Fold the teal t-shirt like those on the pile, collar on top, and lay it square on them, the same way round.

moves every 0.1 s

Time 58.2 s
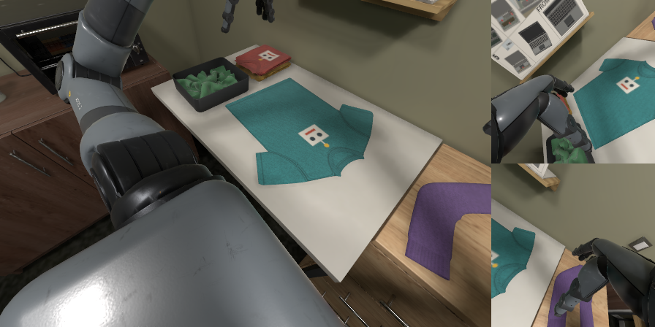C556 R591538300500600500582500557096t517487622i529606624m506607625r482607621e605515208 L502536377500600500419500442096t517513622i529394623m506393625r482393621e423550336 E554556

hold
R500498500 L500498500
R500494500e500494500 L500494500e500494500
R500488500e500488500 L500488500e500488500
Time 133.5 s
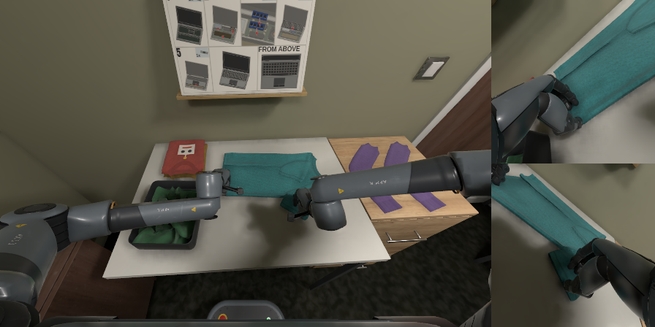C549 R549652330499600504504496600020t517528623i525565625m506564624r486565621e610542287 L479652355500600504496504400023t517474623i525435625m506435624r486435621e400584286 E500549

Rt500504500i500495500m500495500r500495500 Lt500496500i500505500m500504500r500504500
Rt500504500i500495500m500495500r500495500 Li500505500m500504500r500504500
R501503501500500499500t500504500i500495500m500495500r500494500 Lt500496500i499505500m500504500r500504500
Rt500504500i500495500m500495500r500494500 Lt500496500i499506500m500504500r500504500
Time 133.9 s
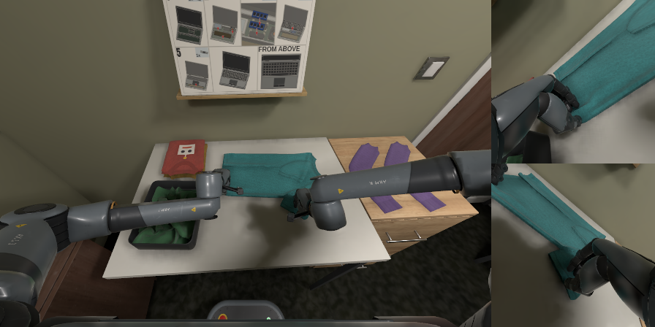C549 R549652330500600504504496600012t516531623i525560625m506559625r486559621e610542287 L479652355501600504496504400016t516471623i525439625m506439624r486439621e400584286 E500549

Rt500504500i499495500m500495500r501494500 Lt500496500i499506499m500504500r500504500
Rt500505500i499494500m500495500r501494500 Lt500496500i499507499m500505500r500504500
Rt501505500i499494500m500495500r501494500 Lt501496500i499506499m500505500r500504500
Rt501505500i499494499m500495500r501494500 Lt501495500m500505500r500505500
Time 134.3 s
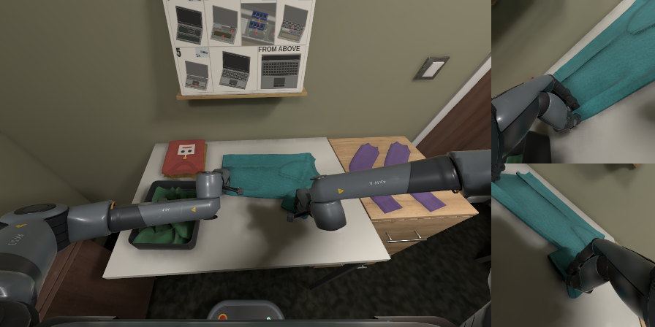C549 R549652330500600504504496600000t517536624i524553625m506552625r487550622e610542287 L479652355501600504496504400005t516467624i524447624m506445624r487444621e400584286 E500549

Rt500505500i499494499m500494500 Li500505500m500505500r500505500
Rt500505500 Lt500495500m500505500r500505500
Rt500506500 Lt500494500i500505499m500505500r500505500
Rt500507499 Lt501492498i500505498m500502499r500504500
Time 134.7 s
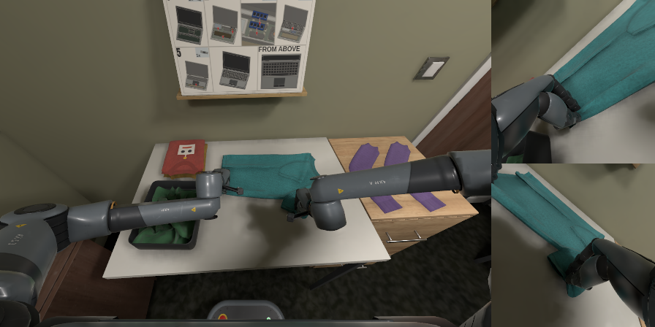C549 R549652330500600504504496600000t516539625i524550625m506549626r487547621e610542287 L479652355501600504496504400000t516466625i524449625m506449625r487451621e400584286 E500549

Rt500508499i500499500 Lt503478492i499513495m500506497
Rt502517494i499492497m500494497 Lt505465484i498521490m500511494
Rt504529487i499483493m500491495 Lt505462481i498523489m500512494
Rt506537480i498477489m500488493 L499505501499500500500
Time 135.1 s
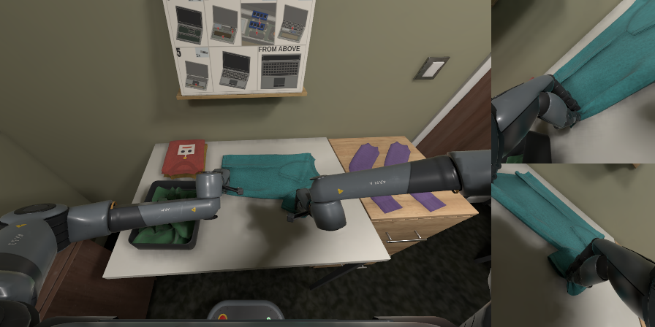C549 R549652330500600504504496600000t516543624i524550625m506547625r487547621e610542287 L479652355501600504496504400000t516464624i524450625m506449625r487452621e400584286 E500549

hold
L499505500
Li498523488m500512494
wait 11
R500500500 L499502499
R500497498 L499500497
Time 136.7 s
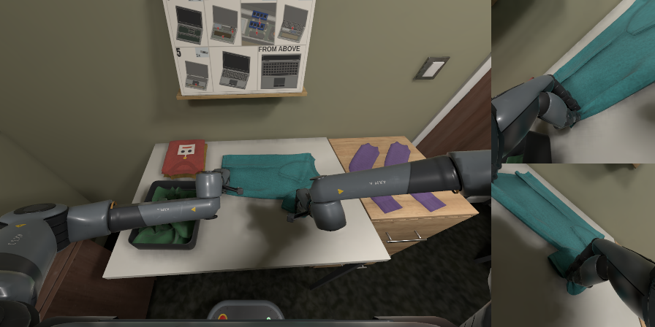C549 R549652330500600504504496600000t515544623i524549625m506547625r487547621e610542287 L479652355501600504496504400000t516464624i524449625m506449625r487452621e400584285 E500549

R500495496 L499497495
R500493494 L499494494
R500494493499500500500 L499494493
R500497492 L500496492e496495500
